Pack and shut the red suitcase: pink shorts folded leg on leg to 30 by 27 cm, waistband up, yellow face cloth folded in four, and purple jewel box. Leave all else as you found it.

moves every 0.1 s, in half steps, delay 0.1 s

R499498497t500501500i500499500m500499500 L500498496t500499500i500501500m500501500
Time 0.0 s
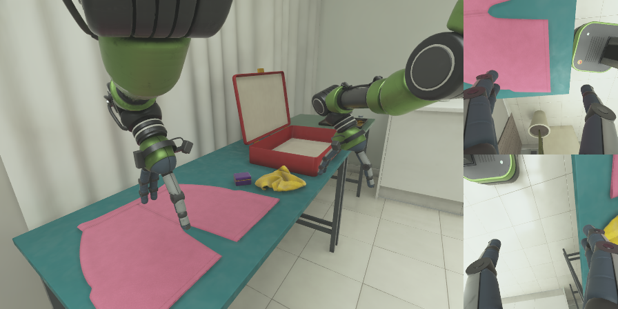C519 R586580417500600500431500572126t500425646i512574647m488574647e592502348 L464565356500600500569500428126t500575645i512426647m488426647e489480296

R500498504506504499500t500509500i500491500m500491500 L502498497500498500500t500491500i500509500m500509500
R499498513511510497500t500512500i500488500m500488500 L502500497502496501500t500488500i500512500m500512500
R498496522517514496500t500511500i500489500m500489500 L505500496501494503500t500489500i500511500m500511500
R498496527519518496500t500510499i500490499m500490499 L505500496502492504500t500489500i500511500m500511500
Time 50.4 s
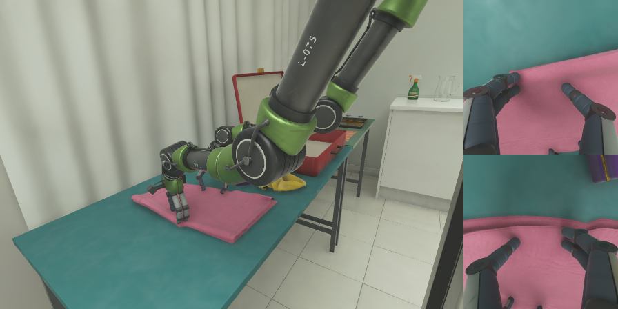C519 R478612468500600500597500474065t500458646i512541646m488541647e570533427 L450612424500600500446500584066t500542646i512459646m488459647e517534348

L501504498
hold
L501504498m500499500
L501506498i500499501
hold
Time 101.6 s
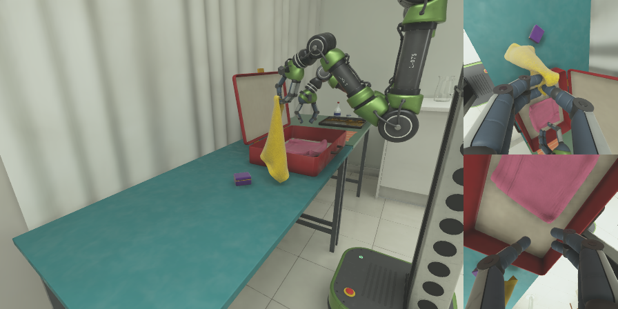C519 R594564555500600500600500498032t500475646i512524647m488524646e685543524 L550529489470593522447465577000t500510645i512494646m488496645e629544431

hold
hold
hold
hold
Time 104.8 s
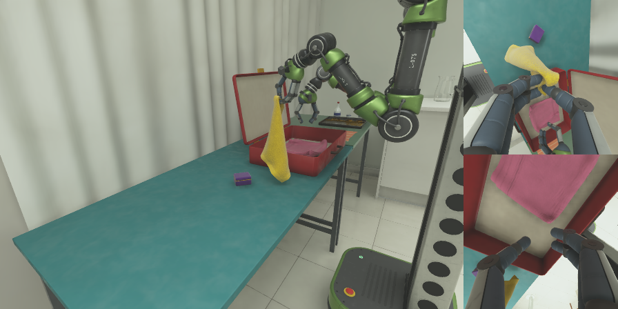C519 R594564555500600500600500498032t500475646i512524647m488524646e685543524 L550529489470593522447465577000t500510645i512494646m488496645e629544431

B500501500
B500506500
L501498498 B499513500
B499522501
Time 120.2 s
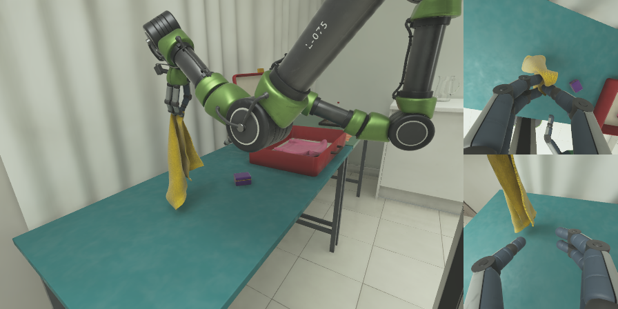C519 R499554442422557524528498596046t500468646i512530647m488532647e624544412 L459528436483597519544491589000t500510644i512494646m488496645e515523362

R459516467518506494500t500505500m500495500
R455520467520508494500t500504499i500497499m500497499
R452522470520508494500t500512497i500491498m500491498
R452524475521510492500t500501500i500499500m500498500
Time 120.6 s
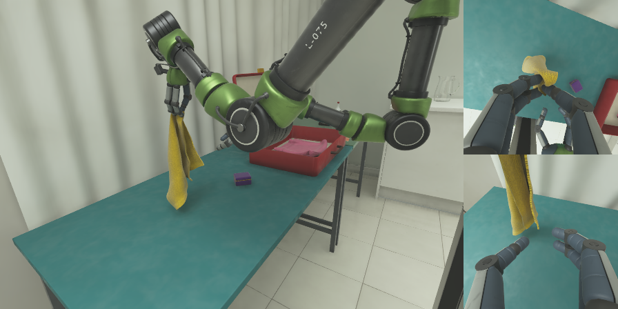C519 R492557437425557533531488594035t500473645i512525647m488527646e621544413 L459528436483597519544491589000t500510644i512494646m488496645e515523362

R454524483521510492500
R459526491521508492500
R462526500518506494500
R466528509
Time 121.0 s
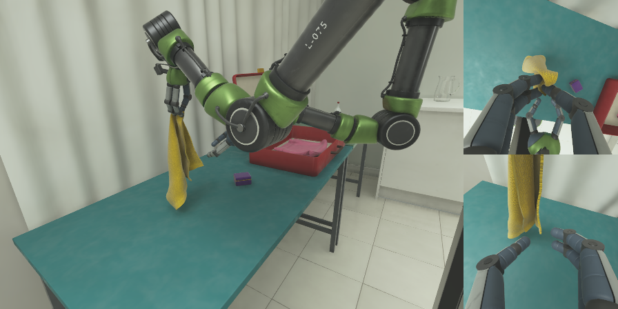C519 R484561435429556543535475590033t500474645i512524647m488525646e614544414 L459528436483597519544491589000t500510644i512494646m488496645e515523362

R467526515506502499500
R470524519
R474520519
R481516516
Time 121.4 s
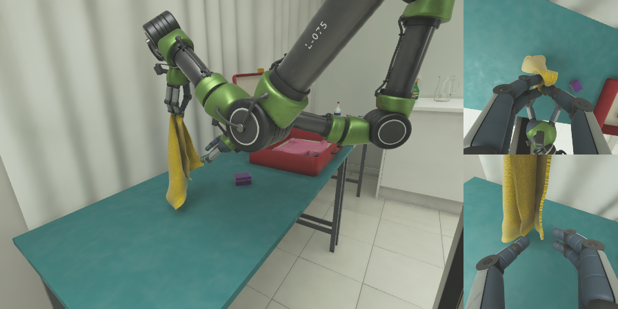C519 R478565438430555546536471589033t500474645i512525647m488525647e609543415 L459528436483597519544491589000t500510644i512494646m488496645e515523362

R488510511
L503498499
hold
R503498499
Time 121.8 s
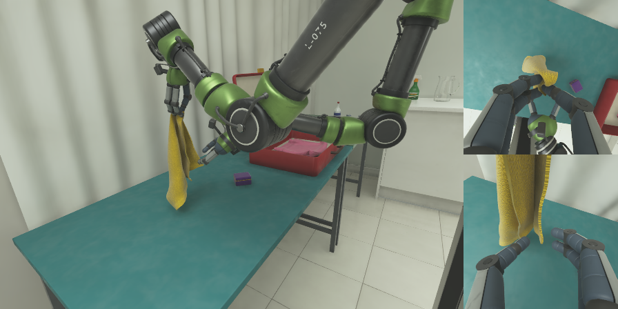C519 R476567440430555546536471589033t500474645i512525647m488525647e606542415 L459528436483597519544491589000t500510644i512494646m488496645e515523362

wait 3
R496502502
R491506506
R484512511
R479516515
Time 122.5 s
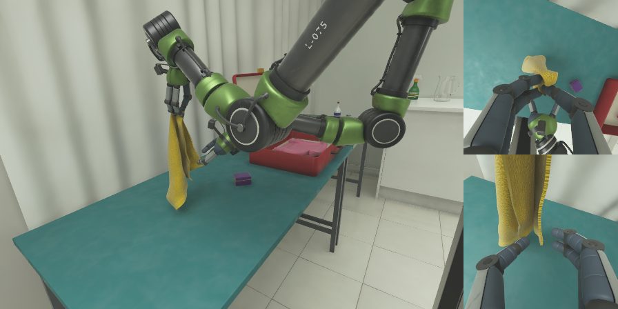C519 R475568440430555546536471589033t500474645i512525647m488525647e605542416 L459528436483597519544491589000t500510644i512494646m488496645e515523362

R476518516
R474518515
R477516514498500499500
R482512510
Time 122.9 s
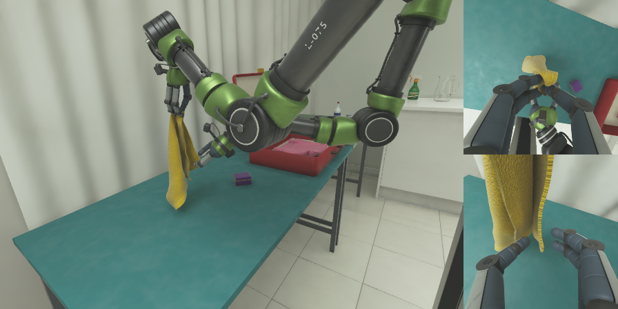C519 R471571443430555546536471589033t500474645i512525647m488525647e602542417 L459528436483597519544491589000t500510644i512494646m488496645e515523362

R490508508
hold
hold
hold
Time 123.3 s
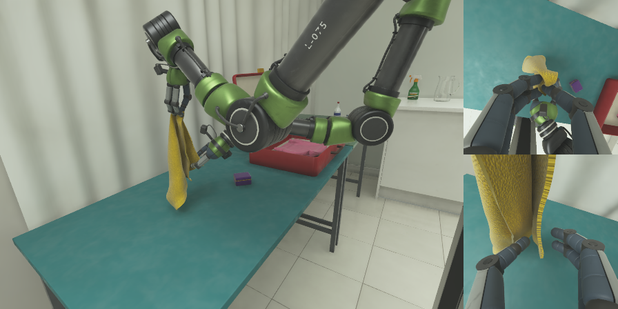C519 R469573444431556546536472589033t500474645i512525647m488525647e599541417 L459528436483597519544491589000t500510644i512494646m488496645e515523362

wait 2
Rt500505500i500495500m500495500
hold
Rt500505500i500494500m500495500
Rt500505500i500494500m500495500
Rt500505500i500494500m500495500
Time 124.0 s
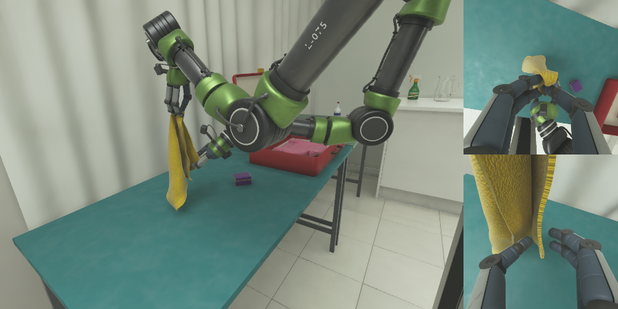C519 R469573444431556546536472589025t500479645i512520647m488521647e599541417 L459528436483597519544491589000t500510644i512494646m488496645e515523362

Rt500505500i500494500m500495500
Rt500505500i500494500m500495500
Rt500505500i500494500m500495500
Rt500505500i500494500m500495500
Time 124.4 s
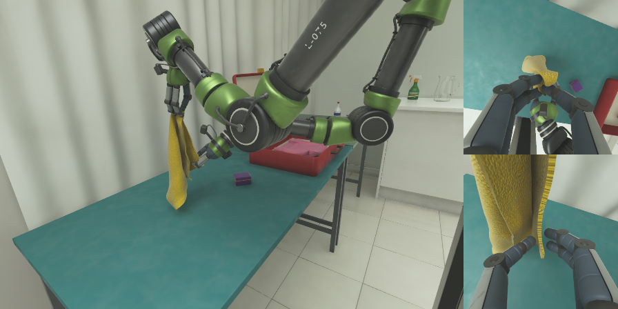C519 R469573444431556546536472589013t500484645i512513647m488515647e599541417 L459528436483597519544491589000t500510644i512494646m488496645e515523362

Rt500505500i500494500m500495500
Rt500505500i500494500m500495500
Rt500505500i500494500m500495500
Rt500505500i500494499m500495500
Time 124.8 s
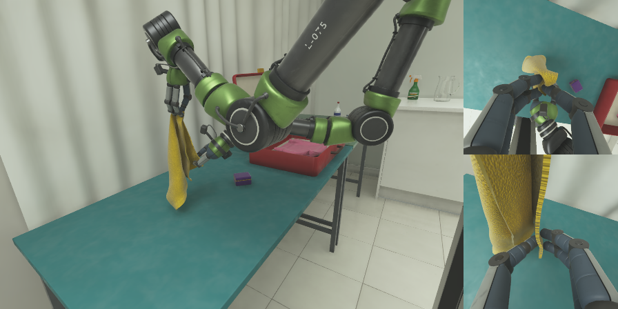C519 R469573444431556546536472589001t500490646i512507647m488510647e599541417 L459528436483597519544491589000t500510644i512494646m488496645e515523362

Rt500506500i500493499m500494500
Rt500502499m500493499
Ri500496498m500492499
Rt500517492i500485493m500487494
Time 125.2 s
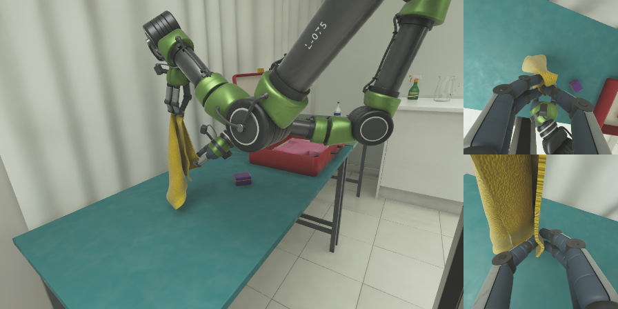C519 R469573444431556546536472589000t500490647i512506649m488507648e599541417 L459528436483597519544491589000t500510644i512494646m488496645e515523362

Rt500530483i500477487m500480488
Rt500538474i500470481m500473482
Rt500536475m500473483
Rt500535476i500471482
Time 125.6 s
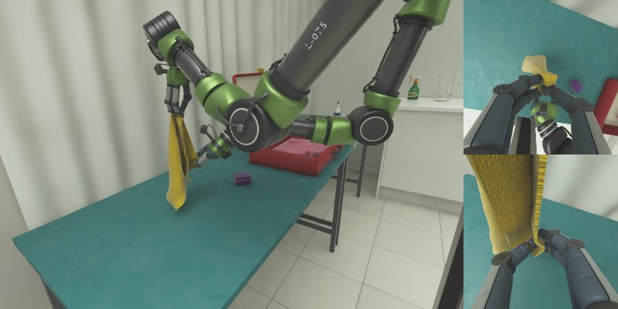C519 R469573444431556546536472589000t500492646i512504648m488505647e599541417 L459528436483597519544491589000t500510644i512494646m488496645e515523362

hold
hold
hold
hold
hold
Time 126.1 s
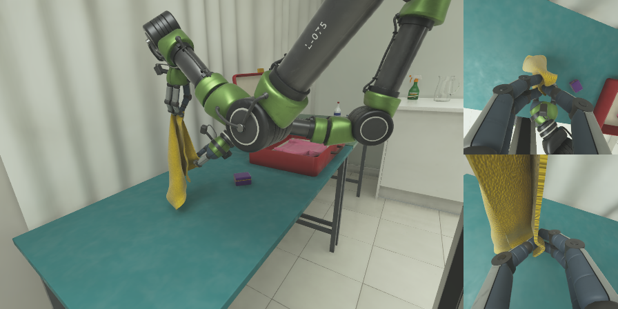C519 R469573444431556546536472589000t500492646i512504647m488505647e599541417 L459528436483597519544491589000t500510644i512494646m488496645e515523362

hold
R504496500 L504498498501502503500
R508494503503498499500 L503500495500506507500
R512494507504498498500 L504500493501508510500
R515492510507496497500 L504500493502510513500
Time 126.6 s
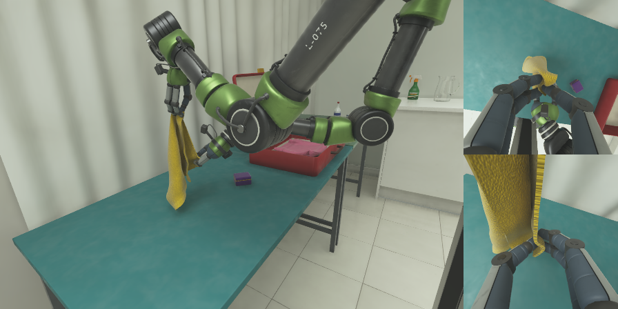C519 R469572445431556546536471589000t500492646i512504647m488505647e599541417 L459528436481596519546492589000t500510644i512494646m488496645e515524362

R517490511507496497500 L507500493503512514500
R519488512507494497500 L507502493505514515500
R520488513507494497500 L506504490504514517500
R522488514508494495500 L507504488503516518500
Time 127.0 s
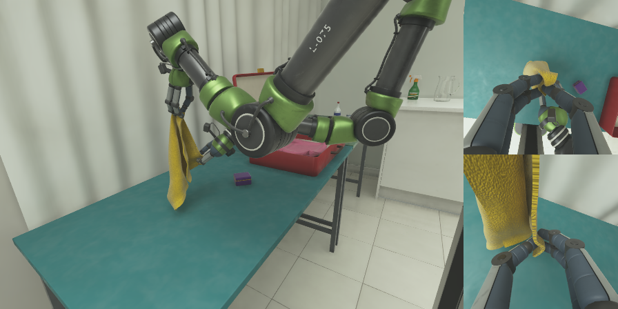C519 R472571446431555546533467589000t500492646i512504647m488505647e601541418 L460529435475594522552494585000t500510644i512494646m488497645e517526360

R524488515510492495500 L507504488503516521500
R525486516510492495500 L508504486503518521500
R525484516510492495500 L510506485505520522500
R528484515510492495500 L511506483504520524500
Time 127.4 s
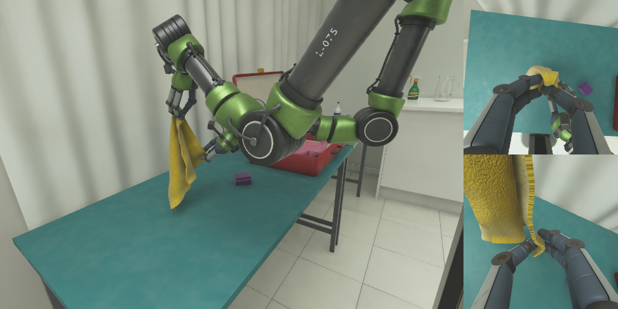C519 R476569449430555546528462588000t500492646i512504647m488505647e603542418 L460529433467590527560499580000t500510644i512494646m488497645e520529357

R528482515510492495500 L512508484504522524500
R530482516511492493500 L512508484505522526500
R531482515511492493500 L514510485505522526500
R531482515511490493500 L515510483505522526500
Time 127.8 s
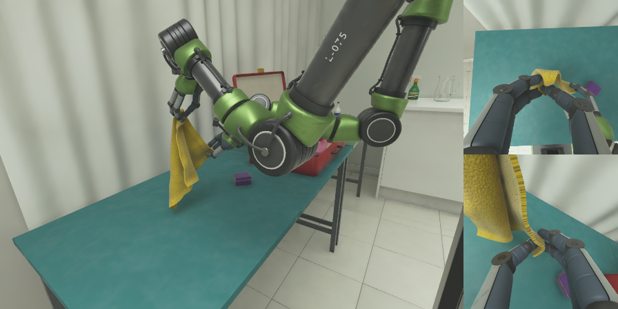C519 R480566452430554546522456587000t500492646i512504647m488505647e605542418 L462531431458584534569506572000t500509644i512494646m488497645e525532353

R531480515511490493500 L516510482505524526500
R531478515511490493500 L516510482504524528500
R532478513512490491500 L516512482499524528500
R533478511514490492500 L518514483494522529500
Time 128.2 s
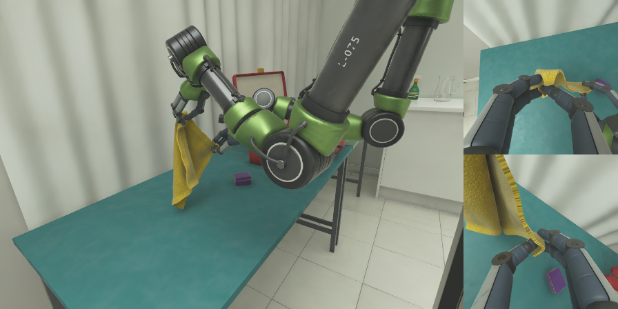C519 R485563454429554545516449585000t500493646i512504647m488505647e607543418 L464533428451576542577516562000t500509644i512494646m488497645e530536348

R533478511515490491500 L519514484488522528500
R531478510515492491500 L519514484485522528500
R532476508515492491500 L519514484483522527500
R534478507515492491500 L521514482484522525500
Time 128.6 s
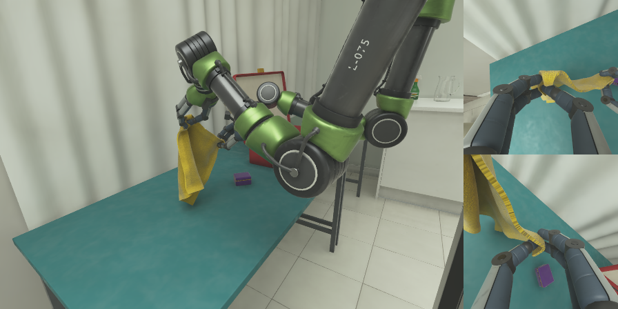C519 R490560456429554546508442581000t500493646i512504647m488505647e609543417 L466535426444571544580532551000t500509644i512494646m488497645e535538344

R534476507515490491500 L521516482484522525500
R533478504515490491500 L522518480484520525500
R533478504515492491500 L521516482484520525500
R532476501515492491500 L522518480484520525500
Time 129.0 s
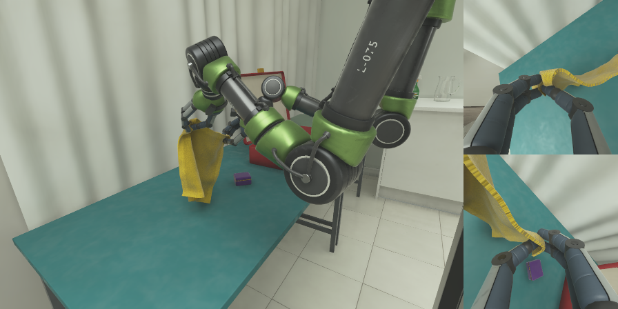C519 R495556457430554547501435576000t500493646i512504647m488504647e611543417 L469538423439566545580548538000t500509644i512494646m488497645e539540341

R531476500515492491500 L521516482485520524500
R531476500512492491500 L521518482485518524500
R529478499512492491500 L521516482486516522500
R529480499512494491500 L521518482486516522500
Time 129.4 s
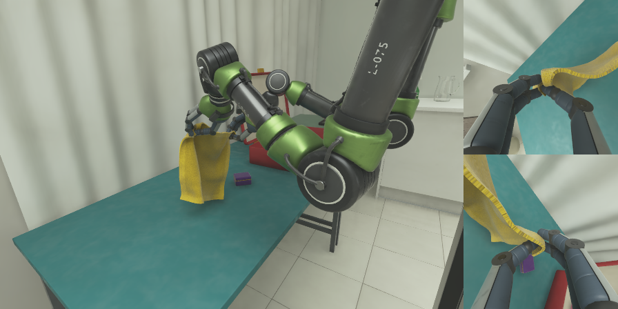C519 R500553458430554548494429570000t500493646i512504647m488504647e613543416 L472541420436561546576561524000t500509644i512494646m488497645e544542338

R527480498511494493500 L519516484487516520500
R525482497511494493500 L519516484488516519500
R524482496510494495500 L518514486489514517500
R521484497510494495500 L517512487489512517500
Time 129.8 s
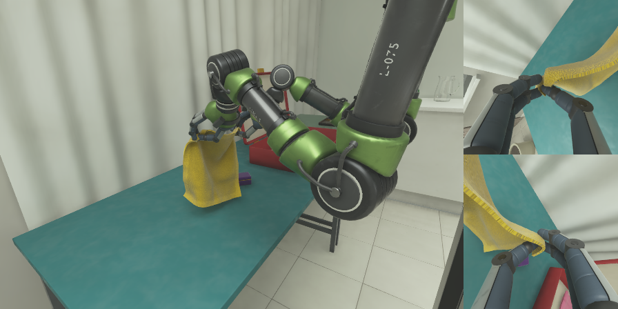C519 R504550458431553549488425565000t500493646i512504647m488504647e614543416 L475543418433557548570571513000t500509644i512494646m488497645e549543334

R519484496509494494500 L516512489490512515500
R518486497508496495500 L514510490492510514500
R515488498508496495500 L511510490494510510500
R514490497 L510508492495508508500
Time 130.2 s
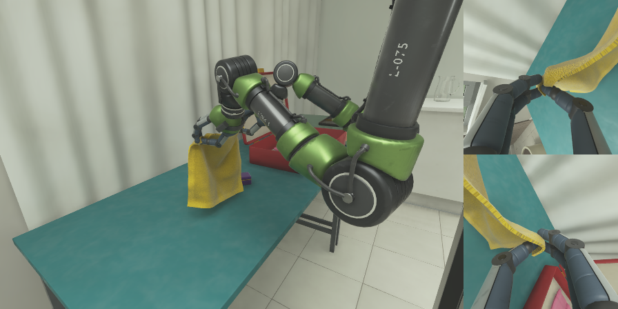C519 R507547457431553549484422561000t500493646i512504647m488504647e615544415 L478545416432554549564577505000t500509644i512494646m488497645e552543330

R509492496504498498500 L509504494
L505502496498502503500
L504500498
hold
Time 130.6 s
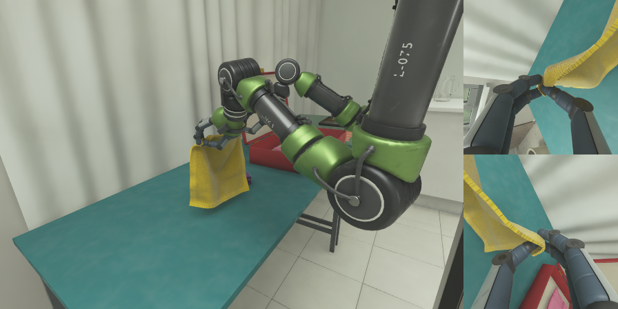C519 R509546457431553549482421559000t500493646i512504647m488504647e616544415 L478546416431553550562579501000t500509644i512494646m488497645e554544328

hold
hold
hold
hold
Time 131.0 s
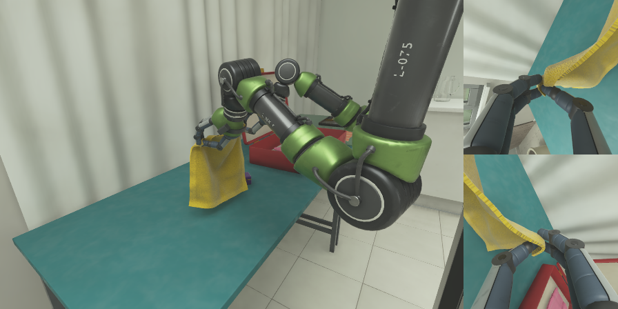C519 R509546457431553549482421559000t500493646i512504647m488504647e616544415 L479546416431553550562579501000t500509644i512494646m488497645e554544328

hold
hold
hold
hold
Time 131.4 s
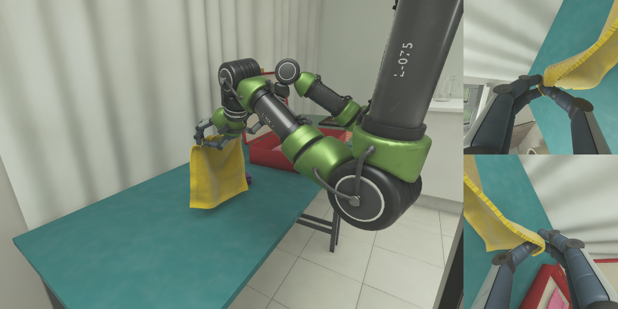C519 R509546457431553549482421559000t500493646i512504647m488504647e616544415 L479546416431553550562579501000t500509644i512494646m488497645e554544328

hold
hold
hold
hold
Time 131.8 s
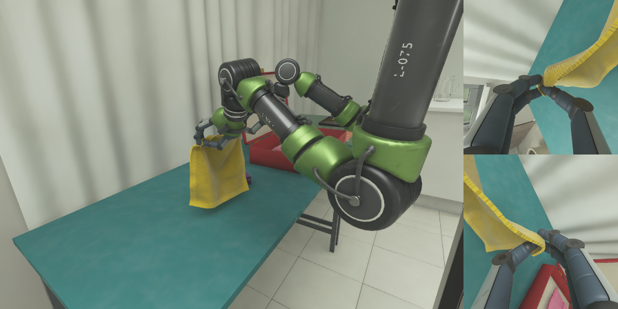C519 R509546457431553549482421559000t500493646i512504647m488504647e616544415 L479546416431553550562579501000t500509644i512494646m488497645e554544328

hold
hold
hold
hold
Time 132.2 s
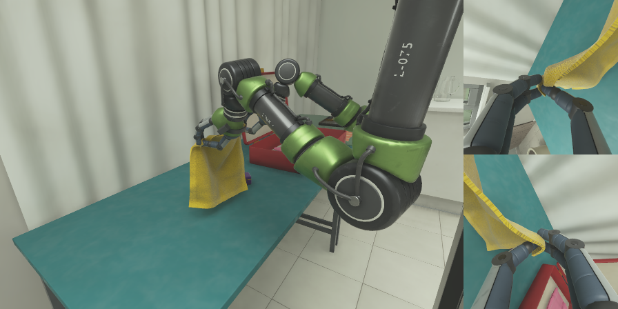C519 R509546457431553549482421559000t500493646i512504647m488504647e616544415 L479546416431553550562579501000t500509644i512494646m488497645e554544328

hold
hold
hold
hold
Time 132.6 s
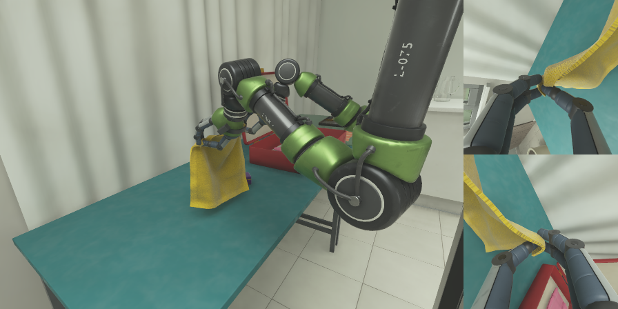C519 R509546457431553549482421559000t500493646i512504647m488504647e616544415 L479546416431553550562579501000t500509644i512494646m488497645e554544328

hold
hold
hold
hold
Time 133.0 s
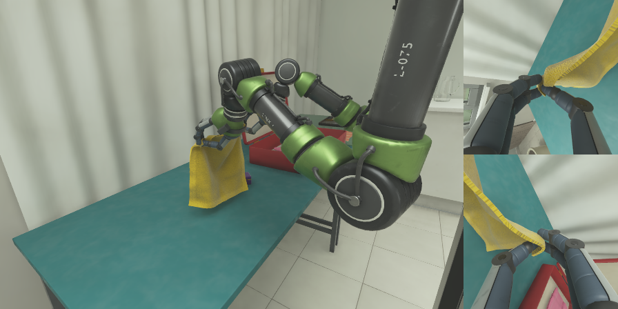C519 R509546457431553549482421559000t500493646i512504647m488504647e616544415 L479546416431553550562579501000t500509644i512494646m488497645e554544328

hold
hold
hold
hold
